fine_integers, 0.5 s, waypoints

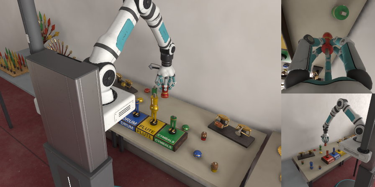R 605 8 129, 1 0 -100, 77 -64 1, 31, tips 0 -26 146, 21 -7 146, 12 17 146, -14 20 146, -22 -7 146. Base. Camera -527 -656 905, 68 51 -53, 60 -80 0
60548,840,12924,28396,13276,65,3146,0,-2606,14623,2051,-654,14627,1249,1675,14643,-1417,1967,14596,-2201,-741,14637,0,0,0

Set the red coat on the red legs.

54249,5202,21006,19405,24709,-3,1649,0,-1286,14041,312,-102,13692,76,142,13601,-383,450,13723,-382,-155,13688,4,-3,0
